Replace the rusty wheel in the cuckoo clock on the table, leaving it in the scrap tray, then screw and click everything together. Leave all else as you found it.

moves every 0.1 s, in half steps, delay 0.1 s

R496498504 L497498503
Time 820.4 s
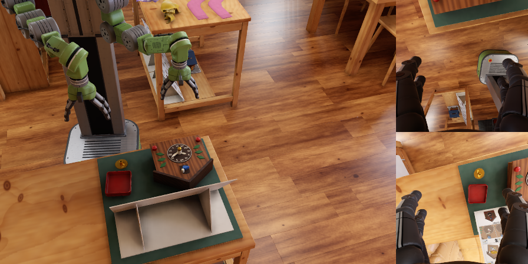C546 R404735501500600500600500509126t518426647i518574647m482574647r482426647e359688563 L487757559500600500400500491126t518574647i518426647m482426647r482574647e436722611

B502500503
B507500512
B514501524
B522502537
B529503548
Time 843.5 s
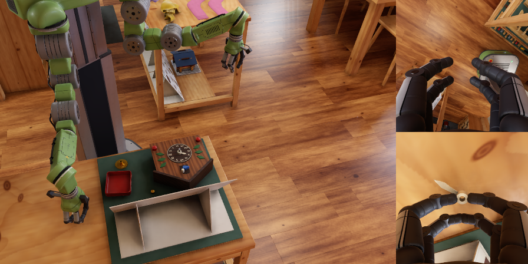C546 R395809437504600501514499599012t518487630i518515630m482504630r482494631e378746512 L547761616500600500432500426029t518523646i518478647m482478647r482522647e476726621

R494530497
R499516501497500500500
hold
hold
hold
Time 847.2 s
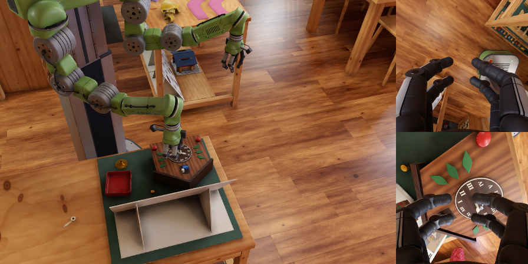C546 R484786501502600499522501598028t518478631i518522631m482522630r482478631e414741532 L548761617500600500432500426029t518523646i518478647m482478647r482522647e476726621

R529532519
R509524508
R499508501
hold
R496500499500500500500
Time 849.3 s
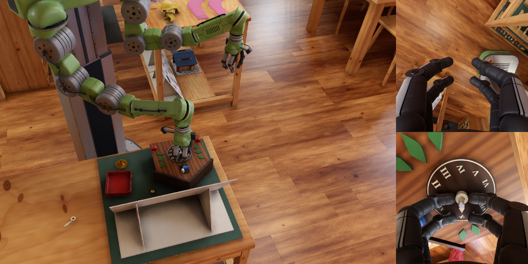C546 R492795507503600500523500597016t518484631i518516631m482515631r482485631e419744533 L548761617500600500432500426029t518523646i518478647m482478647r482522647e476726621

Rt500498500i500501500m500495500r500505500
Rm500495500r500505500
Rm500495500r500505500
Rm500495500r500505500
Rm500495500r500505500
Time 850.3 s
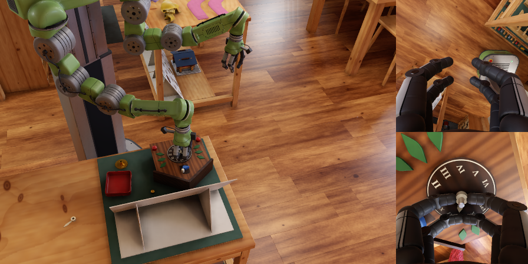C546 R492795507503600500523500597013t518486630i518514630m482506629r482495629e419744533 L548761617500600500432500426029t518523646i518478647m482478647r482522647e476726621

R497490500t500510495
R497482500t500507497i500488494m500491495r500510494
R497476500t500505498i500492496m500495497r500506497
R497474500
R497476500
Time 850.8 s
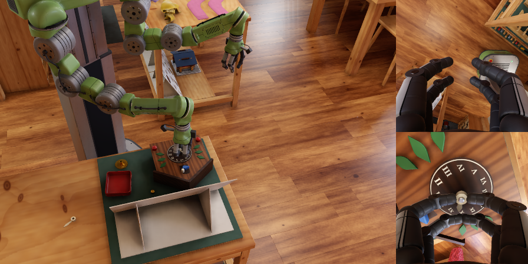C546 R492791507503600499523500597013t518486630i518514630m482506630r482495630e419743533 L548761617500600500432500426029t518523646i518478647m482478647r482522647e476726621

R497476500m500494497
R491468497500498500500
R480456495500494500500
R454456484500484500500
R423470474500474500500t500506497i500491495m500492496r500508495
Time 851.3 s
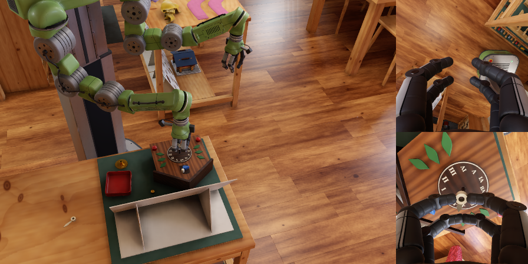C546 R488782505503600499517500598013t518486631i518514630m482506630r482495630e416739533 L548761617500600500432500426029t518523646i518478647m482478647r482522647e476726621

R400486466500466503500t500507496i500489494m500491495r500509494
R391494464500464503500t500508496i500488494m500489494r500511493
R389500464500464503500t500509495i500486493m500488493r500512492
R390502465501462501500t500510494i500485491m500487492r500514491
R403524469501466501500i500484490m500487491
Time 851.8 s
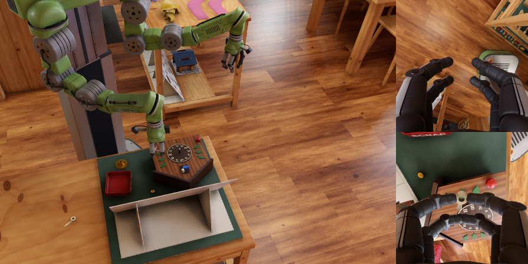C546 R462780496504600501486500599012t518486630i518514630m482505629r482495630e397740534 L547761617500600500432500426029t518523646i518478647m482478647r482522647e476726621

R423558474499474501500i500484491
R447588483499482501500
R469602490500490503500
R484600496t500509495i500485492m500488493r500513492e487554507
R493586499500498500500t500510495i500484491m500487492r500514491
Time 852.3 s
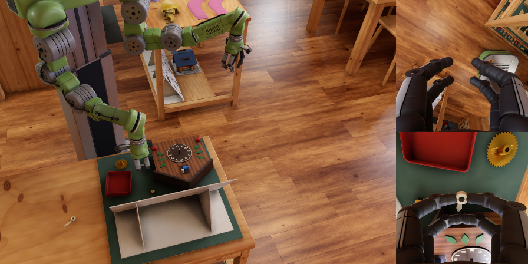C546 R450799491502600501472499596012t518486630i518514630m482505629r482495630e388748537 L547761617500600500432500426029t518523646i518478647m482478647r482522647e476726621

R494564500
R497538500499500499500
R497520500
Rt500507496i500488494m500491495r500510494
Rt500504498i500492496m500494497r500506497
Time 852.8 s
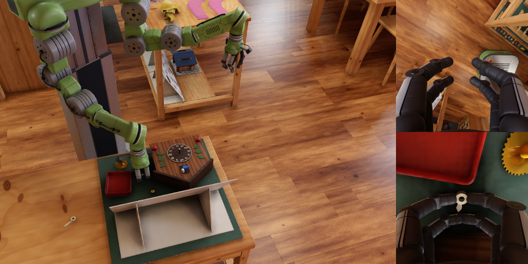C546 R449811491503600501471500596012t518486630i518514630m482505629r482495630e387755538 L547761617500600500432500426029t518523646i518478647m482478647r482522647e476726621

hold
hold
Rt500503498i500496498m500497498r500504498
R497500500t500501500i500499500m500499500r500501500
Rt500499500i500501500m500501500r500499500
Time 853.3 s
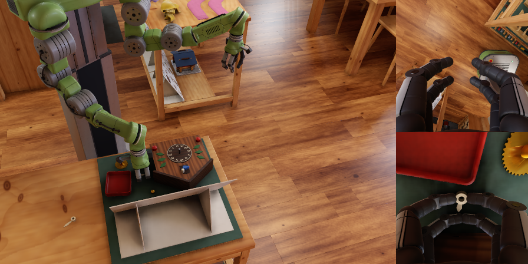C546 R449811491503600501471500596014t518485631i518515631m482506630r482494631e387756538 L547761617500600500432500426029t518523646i518478647m482478647r482522647e476726621

R497498500t500498500i500501500m500501500r500499500
Rt500498499i500502499m500502499r500498499
R499494501t500497499i500502499m500502499r500497499
R499480501t500493500i500508500m500512500r500487500
R497460500t500493500i500508500m500514501r500486500
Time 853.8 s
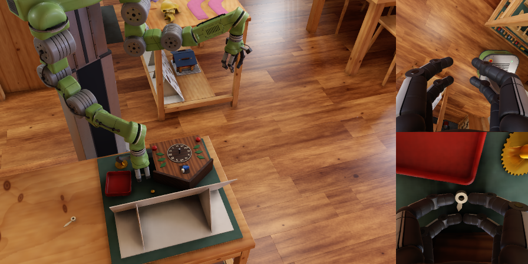C546 R449810491503600501471500596022t518481630i518518630m482510630r482489630e387755538 L547761617500600500432500426029t518523646i518478647m482478647r482522647e476727621

R500432500t500496500i500505500
R502412504500504500500i500501500r500494500
R507404513500510500500t500501500
R518414522500516500500
R528446535500524500500
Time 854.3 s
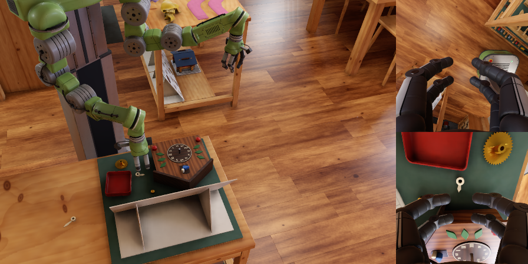C546 R451789494504600500478501597030t518477630i518523631m482522631r482478630e389747537 L547761617500600500432500426029t518523646i518478647m482478647r482522647e476726621

R535478544500532500500
R538494550501536499500
R540498551501538499500
R538502550501538499500
R535506547500534497500
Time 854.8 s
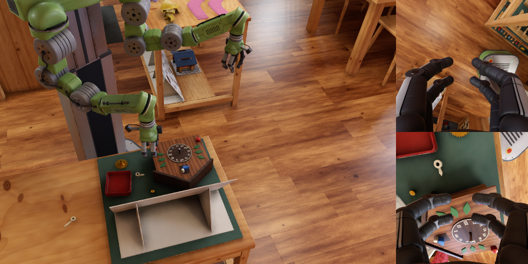C546 R461787506504600499510501600030t518478630i518523631m482522631r482478630e393748539 L548761617500600500432500426029t518523646i518478647m482478647r482522647e476727621

R525518537500526497500
R513528524501516499500
R505522510
hold
hold
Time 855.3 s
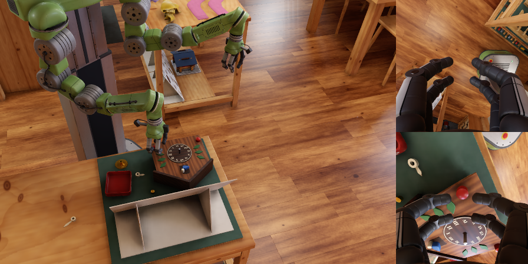C546 R466791512504600498523501597030t518478630i518523631m482522631r482478630e395752541 L548761617500600500432500426029t518523646i518478647m482478647r482522647e476727621

hold
R497510500501500499500
R499520501
R497522500
R497516500
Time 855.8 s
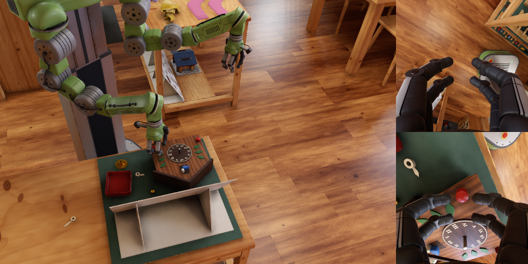C546 R466794512505600499523500597030t518478630i518523631m482522631r482478630e394754541 L547761617500600500432500426029t518523646i518478647m482478647r482522647e476727621

R497510500
hold
hold
hold
Rt500506500i500495500m500495500r500504500
hold
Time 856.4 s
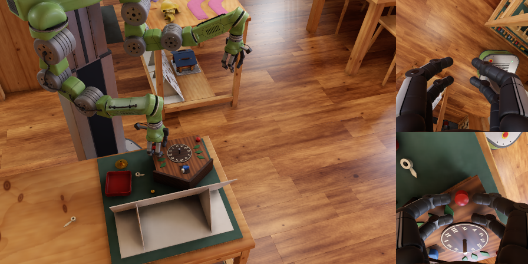C546 R466796512505600499523500597028t518479630i518522631m482522631r482478630e394755541 L547761617500600500432500426029t518523646i518478647m482478647r482522647e476727621

Ri500495500m500495500r500504500
Rt500502500i500495500m500495500r500504501
Rt500497500i500495500m500495500r500504501
Ri500498500m500495500r500504501
Ri500500499m500495500r500505500
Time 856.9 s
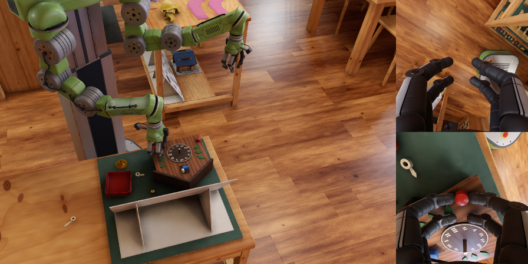C546 R466796512505600499523500597020t518481630i518516631m482514631r482484631e394755541 L547761617500600500432500426029t518523646i518478647m482478647r482522647e476727621

Rm500495500r500505500
Rm500495500r500505500
Rm500495500r500505500
Rm500495500r500505500
Rm500496500r500505500
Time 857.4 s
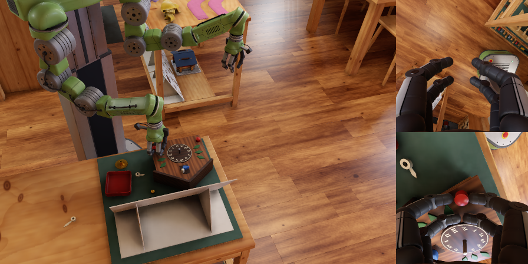C546 R466796512505600499523500597021t518480630i518517630m482507631r482492631e394755541 L548761617500600500432500426029t518523646i518478647m482478647r482522647e476727621

Rt500503500i500499500m500499499r500501500
R499498499t500508497i500491496m500492494r500508495
Rt500513494i500483491m500484488r500515489
Rt500515491i500479486m500480484r500520484
Rt500513493i500480487r500519486
R497494500t500514493i500478487m500479485r500521486
R497492500
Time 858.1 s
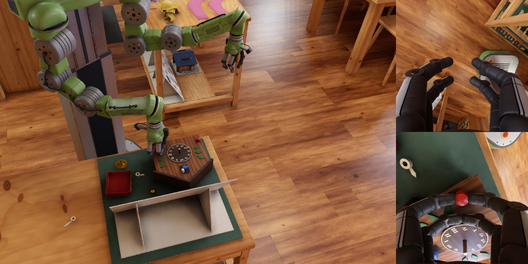C546 R466796512505600499523500597014t518485629i518515630m482505629r482494629e394755541 L548761617500600500432500426029t518523646i518478647m482478647r482522647e476727621

R497492500t500514492i500478486r500520486
R497492500i500477485
R497490500
R497490500
R496492502
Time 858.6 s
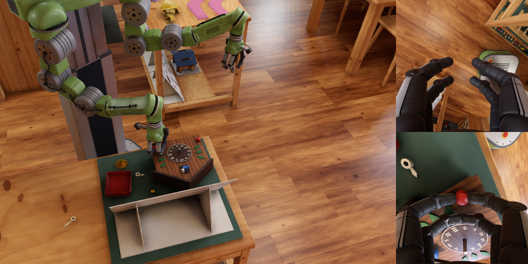C546 R466794512505600499523500597014t518486630i518515631m482504629r482494630e394754541 L548761617500600500432500426029t518523646i518478647m482478647r482522647e476726621

R497498500500500500500
hold
hold
hold
hold
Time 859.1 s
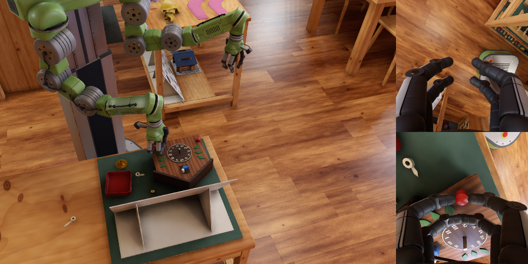C546 R466794512505600499523500597014t518486630i518515631m482504629r482494630e394754541 L548761617500600500432500426029t518523646i518478647m482478647r482522647e476727621

R496482499
R490466493
R472462474
R452470449
R436488431
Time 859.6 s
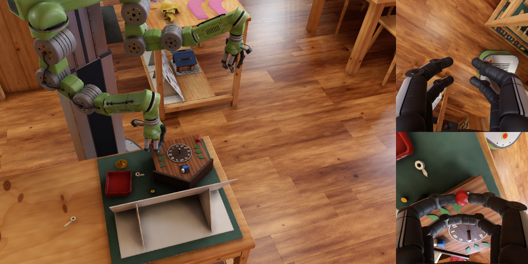C546 R461787506506600499523500597014t518486630i518515631m482504629r482494630e392750540 L548761617500600500432500426029t518523646i518478647m482478647r482522647e476726621

R430506426
R427518423
R428520424
R428522424
R427520426
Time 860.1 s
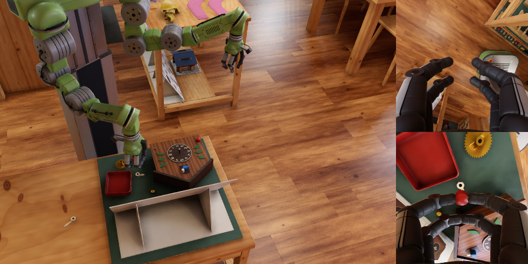C546 R443791486506600500523499597014t518486630i518515631m482504629r482494630e386752537 L547761617500600500432500426029t518523646i518478647m482478647r482522647e476726621

R426520424
R428520424e489496479
R428520424
R428520424
R428522424
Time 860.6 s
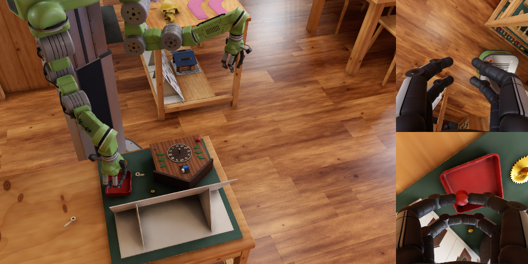C546 R425797466506600500523499597014t518486630i518515631m482504629r482494630e383752530 L547761617500600500432500426029t518523646i518478647m482478647r482522647e476726621

R428520424
R428522424
R430524426
R439532434
R450540448
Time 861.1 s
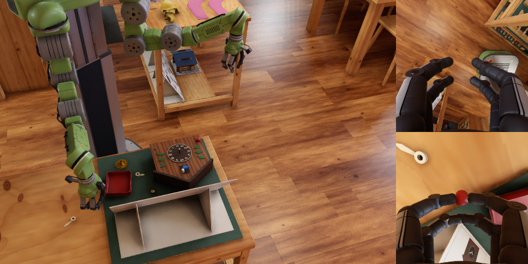C546 R409802448506600500523499597014t518486630i518515631m482504629r482494630e381752521 L547761616500600500432500426029t518523646i518478647m482478647r482522647e476726621

R468542467
R484540485
R494532495
R499520499
R501510501
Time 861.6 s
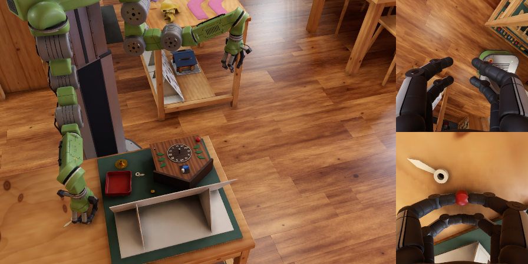C546 R403813441505600499523499597014t518486630i518515631m482504629r482494630e380754516 L547761616500600500432500426029t518523646i518478647m482478647r482522647e476726621

R500504503
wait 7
R500502503t500507496i500487493m500489493r500511493
Rt500501500i500499500m500499500r500501500
Rt500499500i500501500m500501500r500499500
R499500501t500499500m500501500r500499500
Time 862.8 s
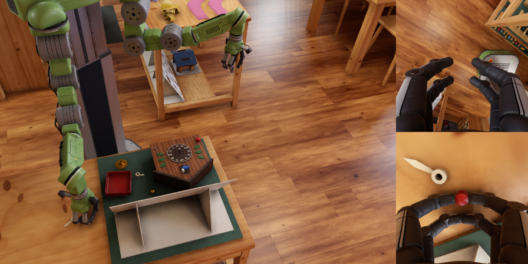C546 R403813441505600499523500597017t518484631i518516631m482506630r482492631e380755516 L547761617500600500432500426029t518523646i518478647m482478647r482522647e476726621

R499498501t500498500i500502500m500501499r500499499
R500494500t500498499m500502499r500498499
R499478499t500492501i500508500m500512500r500488500
R499456501t500492500i500509499m500515500r500486500
R502426504t500496500i500506500m500513501r500488501
R507402507t500501500i500501500
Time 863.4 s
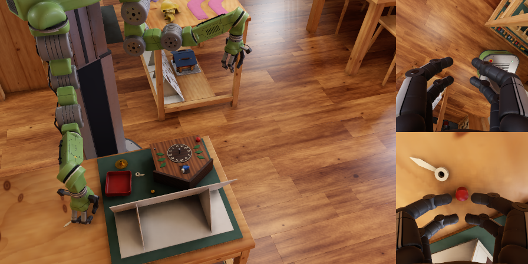C546 R403807441505600499523500597033t518476631i518524631m482517630r482481630e380752516 L547761616500600500432500426029t518523646i518478647m482478647r482522647e476726621

R522394518t500502500i500498500
R538404530m500502500
R559430545
R577458559501500499500
R585482567
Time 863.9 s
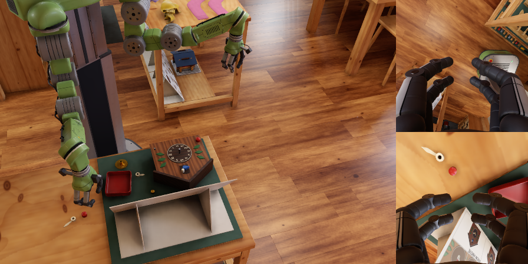C546 R413785449505600498523501597030t518477631i518523631m482522630r482478631e384744520 L547761616500600500432500426029t518523646i518478647m482478647r482522647e476726621

R588494570e522502529
R590500568e523502528
R590500568
R590498568500500497500
R590498571
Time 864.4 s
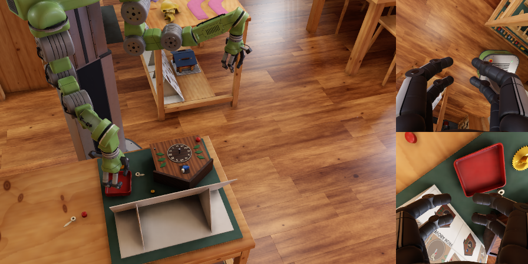C546 R434784465505600498523501597030t518477631i518523631m482523630r482478631e388745526 L547761617500600500432500426029t518523646i518478647m482478647r482522647e476726621

R588500570
R588498567501498496500
R588498567
R587498568
R587500568
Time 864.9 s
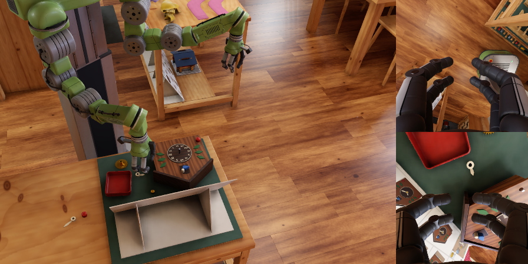C546 R460783485507600498522500597030t518477631i518523631m482523630r482478631e399747531 L547761617500600500432500426029t518523646i518478647m482478647r482522647e476726621

R588498567500500497500
R588498567
R587498568
R587498568501500496500
R588498567
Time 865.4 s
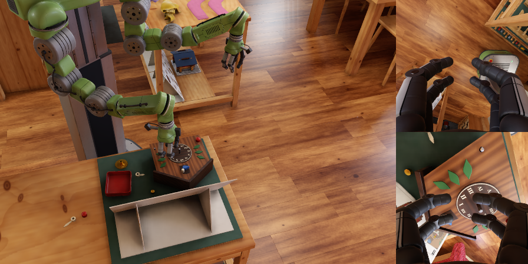C546 R483784504507600498522501597030t518477631i518523631m482523630r482478631e413746534 L548761617500600500432500426029t518523646i518478647m482478647r482522647e476726621

R588498567
R587500565
R583506564498500496500
R574518556
R549530538
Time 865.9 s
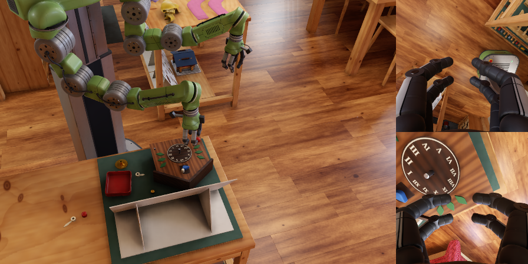C546 R506785522508600497523501597030t518477631i518523631m482523630r482478631e429742539 L548761617500600500432500426029t518523646i518478647m482478647r482522647e475726621

R527536520
R509526508
hold
hold
hold
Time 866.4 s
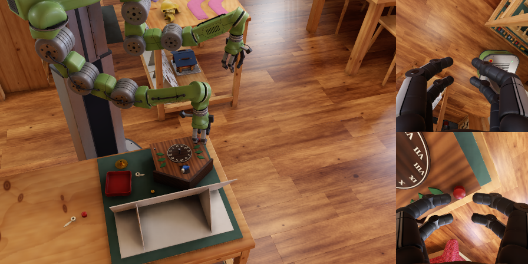C546 R512791526509600497523501597030t518477631i518523631m482523630r482478631e431743541 L548761617500600500432500426029t518523646i518478647m482478647r482522647e475726621

hold
hold
hold
R497498497
R496498496
hold
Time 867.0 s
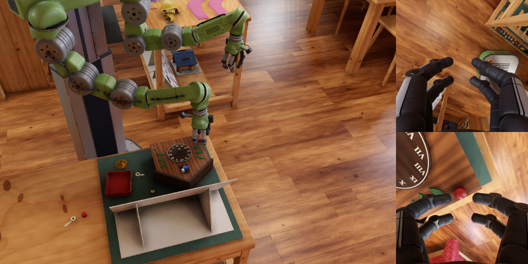C546 R512791526509600497523500597030t518477631i518523631m482523630r482478631e431743540 L548761617500600500432500426029t518523646i518478647m482478647r482522647e475726621

hold
hold
R499508499
R499518499501500499500
R499522499
R499516499
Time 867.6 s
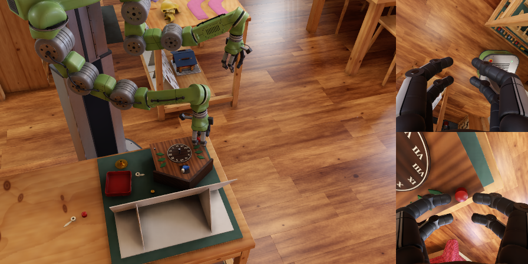C546 R512794525510600498523500597030t518477631i518523631m482523630r482478631e430744540 L548761617500600500432500426029t518523646i518478647m482478647r482522647e475726621

R497508500
hold
hold
hold
Rt500503500i500497500m500498500r500503500
Rt500505500i500495500m500495500r500505500
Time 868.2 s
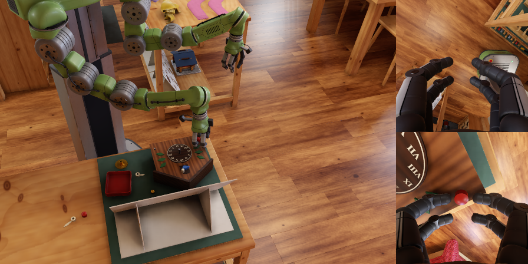C546 R512795525510599498523500597029t518478630i518523631m482523630r482478631e430745540 L548761617500600500432500426029t518523646i518478647m482478647r482522647e475726621

Ri500495500r500505500
Rt500503500i500495500m500495500r500505500
Rt500502500i500495500m500495500r500505500
Rt500502500i500495500m500495500r500505500
Rt500498500i500499500m500495500r500505500
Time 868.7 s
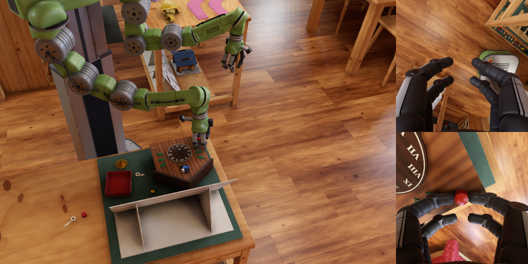C546 R512795525510599498523500597018t518483631i518516631m482515630r482486631e430745540 L548761617500600500432500426029t518523646i518478647m482478647r482522647e475726621

Ri500501500m500495500r500505500
Rm500495500r500505500
Rm500495500r500505500
Rm500495500r500505500
Rm500495500r500505500
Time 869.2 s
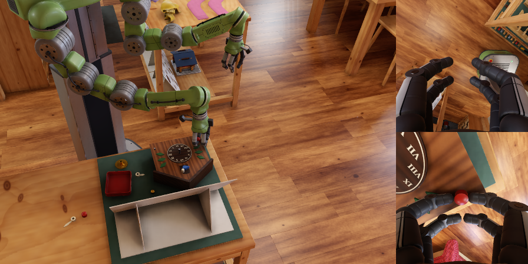C546 R512795525510599498523500597021t518481631i518517631m482508630r482493631e430745540 L548761617500600500432500426029t518523646i518478647m482478647r482522647e475726621

Rt500505499i500495498m500497498r500504498
Rt500511496i500486493m500489493r500511492
Rt500516492i500479487m500482486r500519485
Rt500515491i500478486m500480485r500520485
Rt500515491i500477486m500480486r500520485
R497496500r500520486
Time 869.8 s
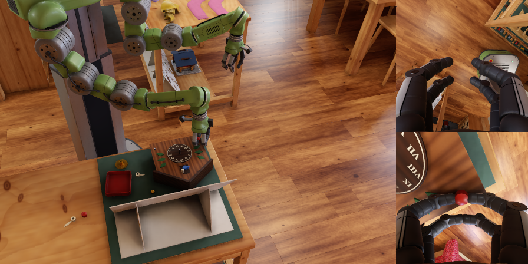C546 R512795525510599498523500597014t518485630i518515631m482505629r482495629e430745540 L548761617500600500432500426029t518523646i518478647m482478647r482522647e475726621

R497494500
R497492500
R497492500
R497490500
R497488500
R497488500
R497488500
hold
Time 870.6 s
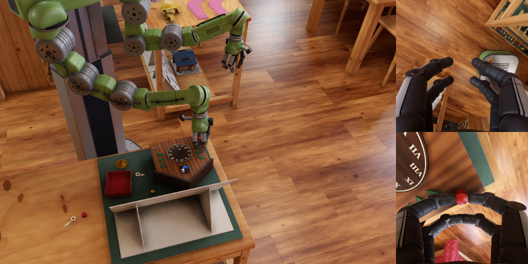C546 R512794525510599498523500597014t518485630i518515631m482505629r482495630e430744540 L548761617500600500432500426029t518523646i518478647m482478647r482522647e475726621

hold
hold
hold
hold
R496500502
hold
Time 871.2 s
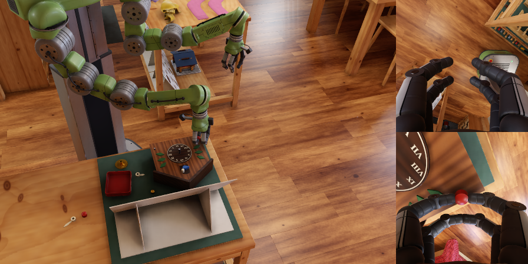C546 R512794525510599498523500597014t518485630i518515631m482505629r482495630e430744540 L548761617500600500432500426029t518523646i518478647m482478647r482522647e475726621

hold
hold
R494480500
R489460495
R467452474500496500500
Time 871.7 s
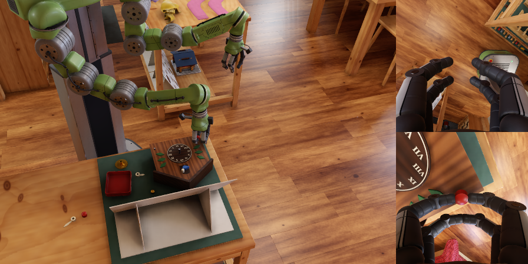C546 R511790525510599498523500597014t518485630i518515631m482505629r482495630e430743540 L548761617500600500432500426029t518523646i518478647m482478647r482522647e475726621

R442458454500492500500
R423472439500490500500
R416486432500490500500
R413496429500490503500
R413500429500490503500
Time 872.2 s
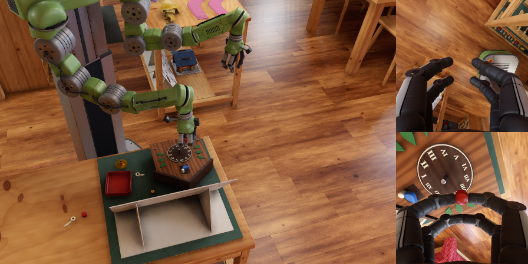C546 R493784510511599499514500599014t518485630i518515631m482505629r482495630e417747534 L547761617500600500432500426029t518523646i518478647m482478647r482522647e475726621

R413502429500490503500
R413500429499490501500
R412500430499490501500
R412500430500490503500
R412502428500490503500
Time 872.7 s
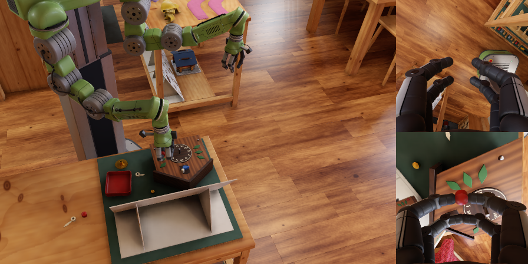C546 R472784491511599500505500600014t518485630i518515631m482505629r482495630e404749530 L547761617500600500432500426029t518523646i518478647m482478647r482522647e476726621

R413508429499490501500
R422530437499490501500
R433556448500492503500
R452580463500494500500e473522499
R470590477e478524506
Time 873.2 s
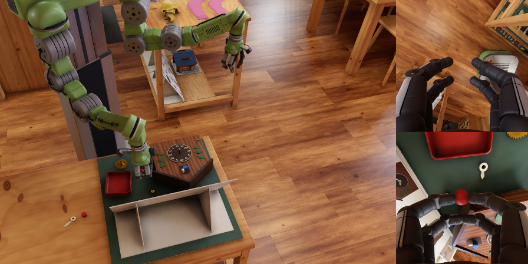C546 R455792477510599501498499600014t518485630i518515631m482505629r482495630e396751527 L547761617500600500432500426029t518523646i518478647m482478647r482522647e476726621

R484584491
R491570497499500501500
R496546499
R499526499
R500510500
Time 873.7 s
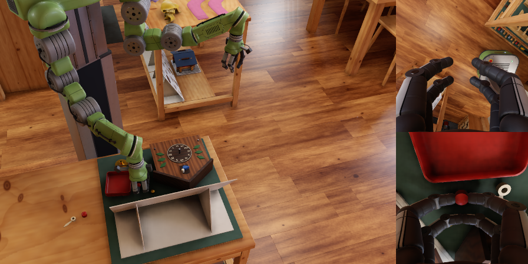C546 R452810474510600501497499600014t518485630i518515631m482505629r482495630e392757528 L547761617500600500432500426029t518523646i518478647m482478647r482522647e476726621

R499504501
R499500501499500499500
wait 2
R497500500
hold
Rt500508496i500487493m500489494r500511493
Rt500499500i500499500m500499500r500501500
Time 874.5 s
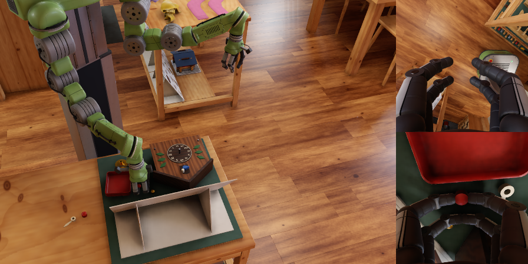C546 R452811474510599500497500600014t518485630i518515631m482505629r482495630e392758529 L547761617500600500432500426029t518523646i518478647m482478647r482522647e476726621

Ri500501500m500501500r500499500
Rt500499500i500501500m500501500r500499500
Rt500499499i500502499m500502499r500499499
R499498501t500498499m500502499r500498499
R499488501t500492501i500508500m500512500r500488500
R497470500t500491501i500509500m500514501r500485501
